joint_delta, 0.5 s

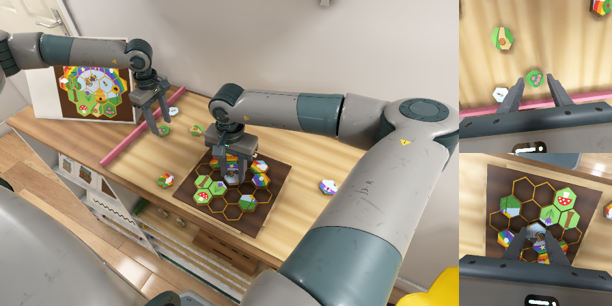R joints 90 17 -101 111 -94 80 90, 504 -4 53, 0 0 -100, -6 100 0, 45. L joints 90 54 -101 106 -93 80 -37, 577 322 51, -1 0 -100, -100 1 1, 56. Torso joints 726. Base. Camera 120 -238 674, 55 35 -76, 49 -87 -4

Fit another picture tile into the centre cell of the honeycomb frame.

R497495501501499501544490 L501503497496496498490500 B500500500
